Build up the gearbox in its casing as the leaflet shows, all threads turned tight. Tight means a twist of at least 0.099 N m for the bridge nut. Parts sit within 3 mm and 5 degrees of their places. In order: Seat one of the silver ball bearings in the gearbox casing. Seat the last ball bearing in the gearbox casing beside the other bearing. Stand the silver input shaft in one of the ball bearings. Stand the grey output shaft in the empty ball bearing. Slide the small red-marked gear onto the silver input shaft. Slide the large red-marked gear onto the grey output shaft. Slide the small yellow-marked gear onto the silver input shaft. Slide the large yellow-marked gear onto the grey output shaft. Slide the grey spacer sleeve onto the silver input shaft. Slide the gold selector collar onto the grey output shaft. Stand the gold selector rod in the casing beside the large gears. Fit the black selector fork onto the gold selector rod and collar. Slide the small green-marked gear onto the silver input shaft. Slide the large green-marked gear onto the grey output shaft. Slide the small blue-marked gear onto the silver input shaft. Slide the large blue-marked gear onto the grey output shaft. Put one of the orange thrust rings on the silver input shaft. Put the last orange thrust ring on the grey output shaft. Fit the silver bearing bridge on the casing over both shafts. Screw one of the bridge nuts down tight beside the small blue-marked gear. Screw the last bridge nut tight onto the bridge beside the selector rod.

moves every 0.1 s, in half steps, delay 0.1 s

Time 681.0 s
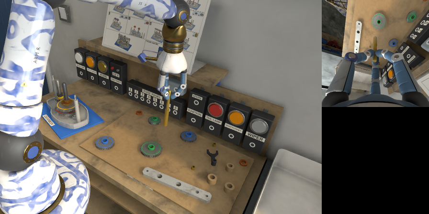C533 R508598430501600500564499577004t500490645i508504646m491505646e443516384

R407490560
R409488560t500515492m520487485
R409488560
R408490562
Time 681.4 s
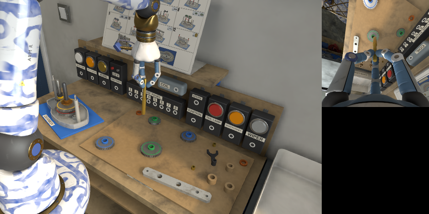C533 R490596441501600500564500577004t500489646i508504646m491505646e437514383

R409490560
R409490560
R407490560e472506521
R407492560
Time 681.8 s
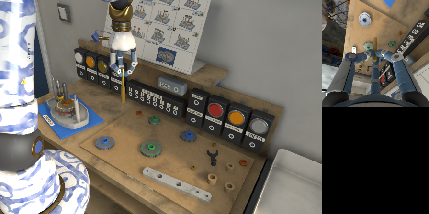C533 R470594455501600500564500577004t500489646i507504646m491505646e432514385

R408500558
R407512553
R409530543
R412548536
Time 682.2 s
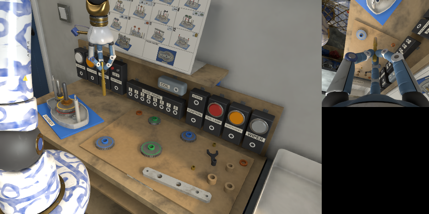C533 R450595467501600500564500577004t500489646i507504646m491505646e427517390

R420566526
R429576517
R433582510
R436580509
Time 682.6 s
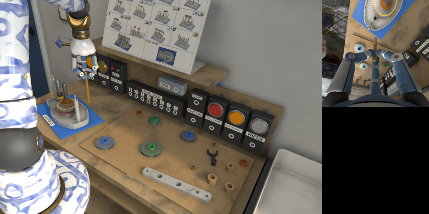C533 R431613473501600500564500577004t500489646i507504646m491505646e420521398

R445568508
R456556508i481490487
R473536504
R484520502
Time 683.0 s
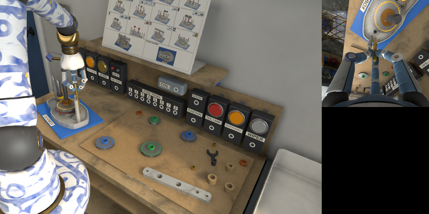C533 R422625474501600500564500577004t500489646i507504646m491505646e416524402

R494508500
R498500499
R500498500
hold
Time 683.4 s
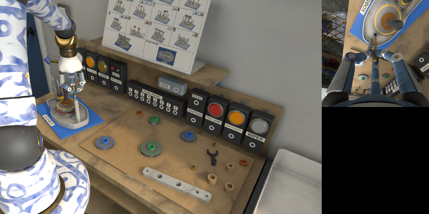C533 R420627474500600500564500577004t500489646i507504646m491505646e415525403

hold
hold
hold
R497500501
R495502502
